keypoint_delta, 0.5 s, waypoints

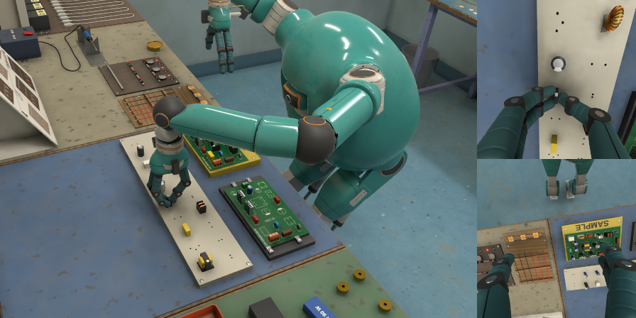R -26 627 1268, 0 100 0, 37 0 -93, 126, tips 0 -75 146, 12 74 147, -12 74 147. L -121 804 875, -3 100 -2, 89 4 46, 2, tips 0 10 146, 12 -9 147, -12 -9 147. Base. Camera 834, 3 61 79, 100 -5 0

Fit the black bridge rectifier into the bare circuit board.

R500500500 L520462497496501498507501498t500496499i500504499m500503499 B500500500
